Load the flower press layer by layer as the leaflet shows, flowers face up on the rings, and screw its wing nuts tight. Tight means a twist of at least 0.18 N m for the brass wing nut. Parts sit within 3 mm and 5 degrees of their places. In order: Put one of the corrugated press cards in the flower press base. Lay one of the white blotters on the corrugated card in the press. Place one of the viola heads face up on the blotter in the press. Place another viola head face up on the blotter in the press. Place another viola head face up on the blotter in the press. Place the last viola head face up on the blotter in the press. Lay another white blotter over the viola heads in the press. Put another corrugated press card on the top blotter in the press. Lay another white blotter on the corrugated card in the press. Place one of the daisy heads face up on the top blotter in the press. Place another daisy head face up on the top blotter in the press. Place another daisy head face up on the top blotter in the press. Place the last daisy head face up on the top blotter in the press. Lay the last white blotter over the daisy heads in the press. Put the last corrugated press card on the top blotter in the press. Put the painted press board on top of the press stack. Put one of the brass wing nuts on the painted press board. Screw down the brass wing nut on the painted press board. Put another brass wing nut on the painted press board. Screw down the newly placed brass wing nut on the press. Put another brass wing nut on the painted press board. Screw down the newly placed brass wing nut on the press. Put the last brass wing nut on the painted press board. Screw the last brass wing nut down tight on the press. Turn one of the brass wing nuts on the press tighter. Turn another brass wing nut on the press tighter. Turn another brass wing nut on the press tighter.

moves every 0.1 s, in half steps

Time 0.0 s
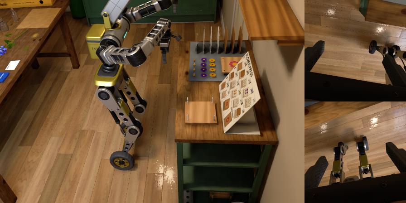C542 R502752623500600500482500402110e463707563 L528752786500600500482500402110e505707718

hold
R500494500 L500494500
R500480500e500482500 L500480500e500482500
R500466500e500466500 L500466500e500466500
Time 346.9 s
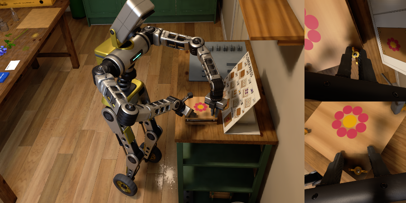C542 R533800551551575542563500423045e453732485 L564801543500600500578500437013e546729610

L503500500500540500500e500494497
L503500500500540500500
L503500500500542500500
L503500500500542500500
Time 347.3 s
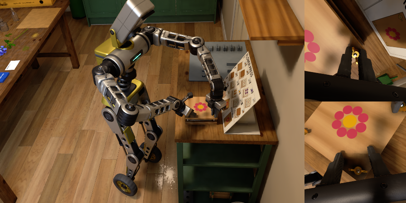C542 R533800551551575542563500423045e453732485 L564801543500600500553500415013e546728610

L503500500500542500500
L503500500500542500500
L503500500500542500500
L503500500500540500500
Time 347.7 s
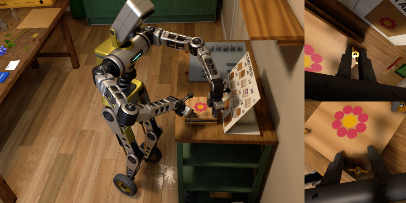C542 R533800551551575542563500423045e453732485 L564801543500600500525500403013e546729611

L503500500500538500500
L503500500500526500500
hold
hold
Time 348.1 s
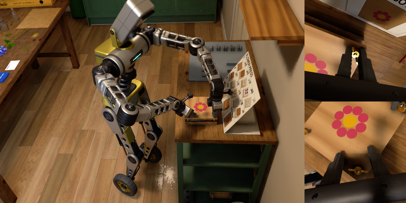C542 R533800551551575542563500423045e453732485 L564801543500600500507500400013e546729611

L503500500500518500500e500494497
L503500500500534500500
L503500500500540500500
L503500500500542500500
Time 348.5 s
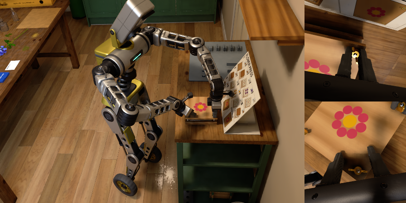C542 R533800551551575542563500423045e453732485 L564801543500600500488500401013e546729610

L503500500500542500500
L503500500500542500500
L503500500500546500500
L501500498500546500500
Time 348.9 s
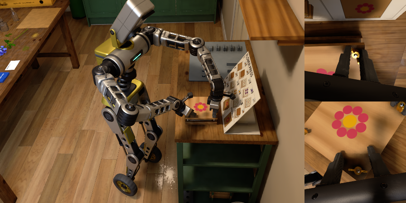C542 R533800551550576542563500423045e453732485 L564801543500600500462500408019e546730611

L500502500500486500500
hold
L494502500
hold
hold
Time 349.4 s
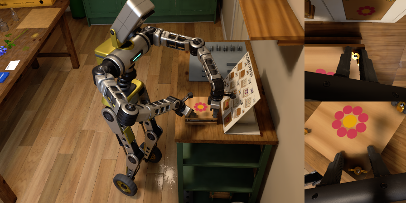C542 R533800551550576542563500423045e453732485 L565801543501600499468500405016e546730611

L494502500502496501500
L494502500502490501500
hold
hold
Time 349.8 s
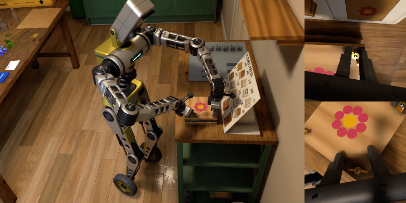C542 R533800551550576542563500423045e453732485 L564801543501600499473499404016e546730611

L500500500500500500500
hold
hold
R497520500
L500500500500500500525
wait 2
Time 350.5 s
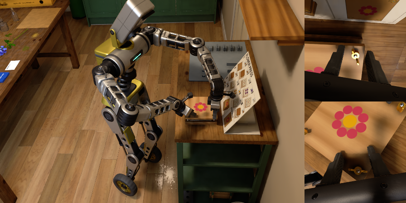C542 R533800551551575542563500423045e453732485 L564801543501600499473499404041e546730611

hold
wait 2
L497474503503498503500
L488448511503490503500
L469454539502464501500
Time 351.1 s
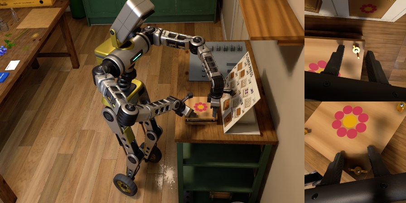C542 R533800551551575542563500423045e453732485 L563795544500600500476500403041e547727613

L447478568500440500500
Re505510504 L439492582500428500500e527474586
L436498585502426501500e518474581
L435500586502424504500
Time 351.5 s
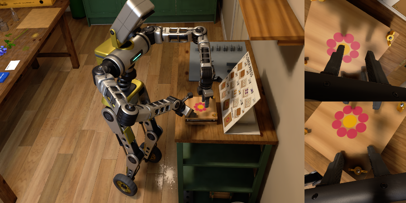C542 R533800551551575542563500423045e453733485 L550792560501600500524500403041e552721630

L433500585502424504500
R497518500 L433498585502424501500
L436502582503428500500
L450510565502442501500
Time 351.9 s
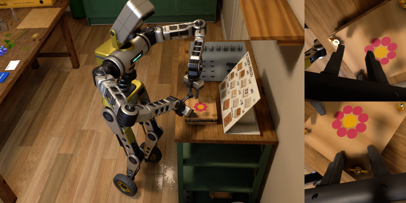C542 R533800551550576542563500423045e453733485 L536792578500600500572500430041e553720646

L467520542502460501500
L482518521502480501500
hold
hold
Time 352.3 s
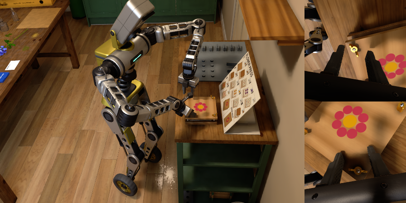C542 R533800551550576542563500423045e453733485 L531794584499600501584501445041e553721650

hold
L500514497
L497526497500498500500
L497530497
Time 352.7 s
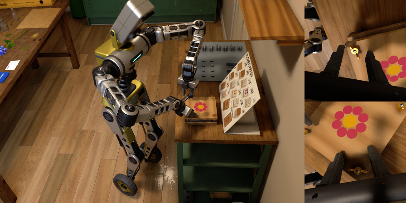C542 R533800551550576542563500423045e453733485 L530798584499600501584501446041e553723649

L498524499
L500516500
hold
hold
hold
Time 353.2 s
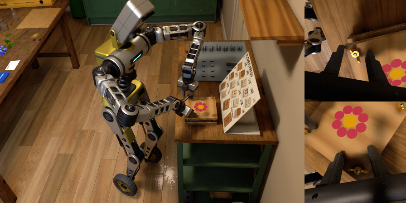C542 R533800551550576542563500423045e453733485 L530800583499600501584501446041e554724648

L501500498500500500460
hold
hold
hold
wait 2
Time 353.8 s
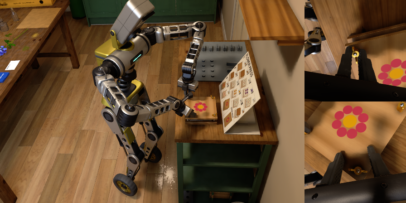C542 R533800551550576542563500423045e453733485 L530800583500600501584501446013e554724648

L501500498499544502500
L501500498499588502500e500492500
L501500498499606502500
L503500500499608502500
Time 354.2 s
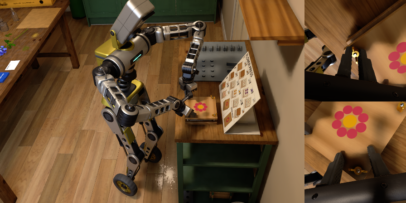C542 R533800551551576542563500423045e453733485 L530800583500600500547501412013e554723648

L503500500499608502500
L503500500500608500500e500492497
L503500500500608500500
L503500500500608500500
